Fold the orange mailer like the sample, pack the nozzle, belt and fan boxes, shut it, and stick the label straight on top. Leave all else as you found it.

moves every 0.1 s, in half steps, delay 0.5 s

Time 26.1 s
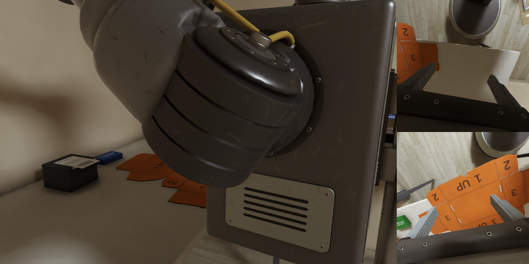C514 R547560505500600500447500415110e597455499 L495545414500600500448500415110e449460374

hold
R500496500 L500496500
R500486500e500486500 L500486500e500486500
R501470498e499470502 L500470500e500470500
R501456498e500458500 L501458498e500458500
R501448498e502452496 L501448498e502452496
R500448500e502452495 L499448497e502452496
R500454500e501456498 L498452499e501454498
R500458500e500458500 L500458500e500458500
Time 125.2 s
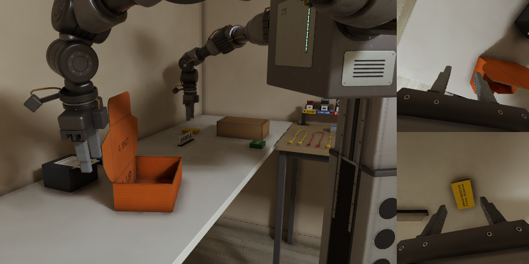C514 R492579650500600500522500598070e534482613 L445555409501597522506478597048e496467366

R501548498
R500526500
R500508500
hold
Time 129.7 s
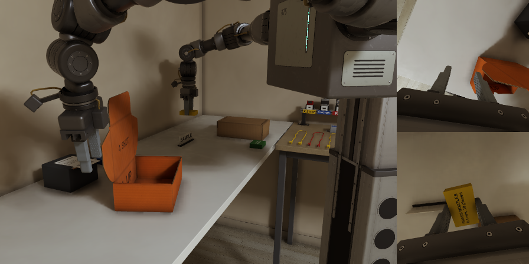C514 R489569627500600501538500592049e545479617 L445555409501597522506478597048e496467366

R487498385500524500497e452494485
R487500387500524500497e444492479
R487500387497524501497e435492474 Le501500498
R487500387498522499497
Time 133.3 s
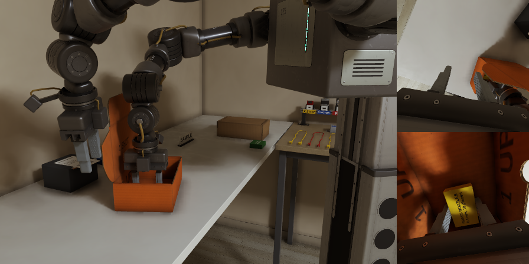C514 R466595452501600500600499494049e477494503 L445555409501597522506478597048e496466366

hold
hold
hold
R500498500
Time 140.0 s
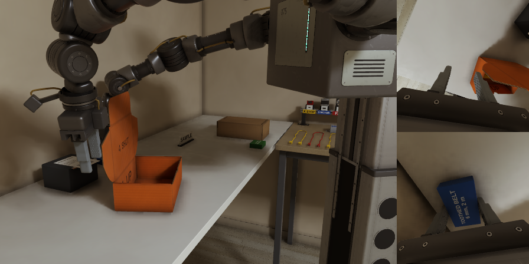C514 R414596540487598488585505448058e479498551 L445555409501597522506478597048e496466366

R503466499500500500497
R509432495500500500497e502442540
R517402492500500500497e508418556
R522388490500500500497
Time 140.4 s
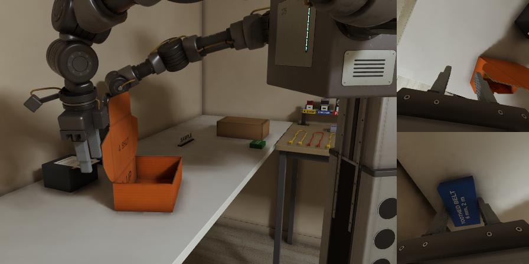C514 R414596540487598488585505448058e479498552 L445555409501597522506478597048e496466366

R524394491500500500497
R513430495500500500497
R505472498501500498497
R502498501499500497497
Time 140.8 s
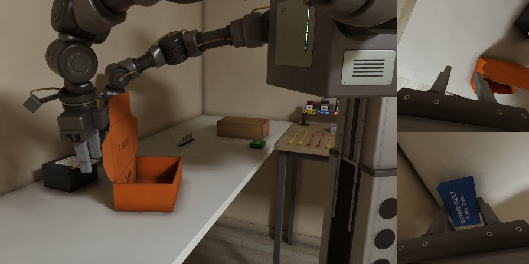C514 R416584539486598488585506448057e480488560 L445555409501597522506478597048e496466366

R498502499500500500497
R500500500500500500497
R524498491500496500497
R564496478501490498497
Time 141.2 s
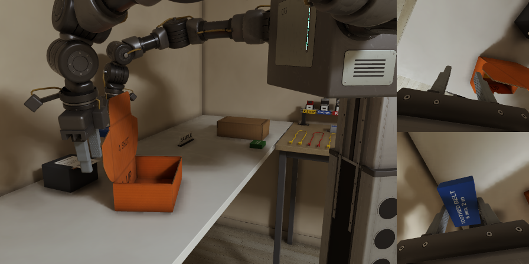C514 R419569537486598488585506448057e482478566 L445555409501597522506478597048e496466366

R597496469499486497497
R608496464499484497497e530490555
R610496463499484497497e528490545
R611498462499482497497e525494537
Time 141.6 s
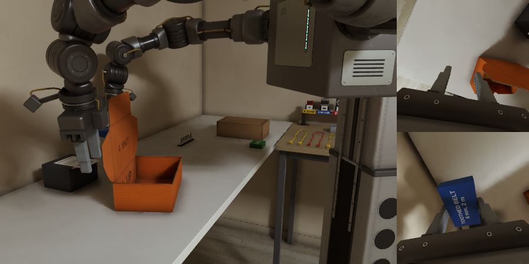C514 R420569537487598488586505449057e482478567 L445555409501597522506478597048e496466366

R608496463499482497497e518498528 Le501496498
R608498463500484496497e513498519
R596500451500484496497
R574498428499482497497
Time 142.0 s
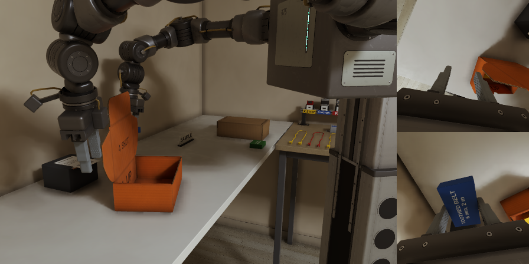C514 R441569530489599487591505459057e489476578 L445555409501597522506478597048e496467366

R546502406499482497497
R522502392499482497497
R506504387499484497500e447504402
R502502387499484497500e451500398
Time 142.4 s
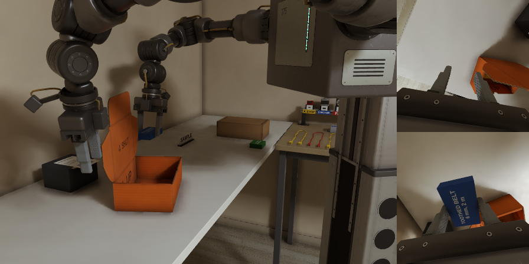C514 R462568521492599486595503470057e491476582 L445555409501597522506478597048e496466366

R503506390498484499500e458504396
R502510392498484499500
R502536411498488499500
R500570445498492499500
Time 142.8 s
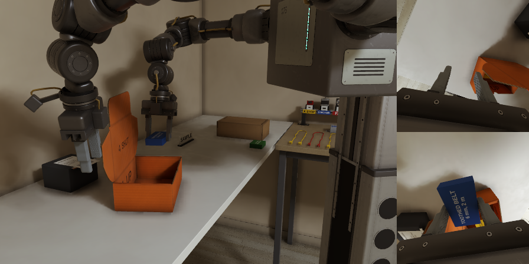C514 R468569500496599484598501482057e482477566 L445555409501597522506478597048e496466366

R502600477
R500610496499500502497
R501594503499500502497
R500558504500500500497e507536494
